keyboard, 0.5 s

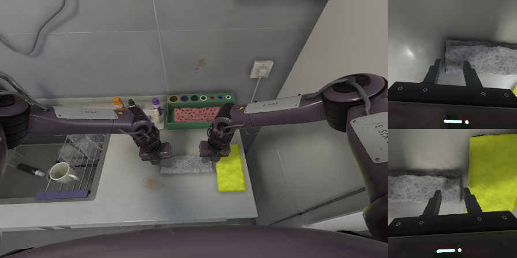R 67 722 330, -12 99 -1, 99 12 5, 43. L -132 722 320, 12 99 1, 99 -12 6, 43. Base. Camera 768, 0 83 56, 100 0 0

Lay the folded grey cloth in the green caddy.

R> f22 L> f21 w1
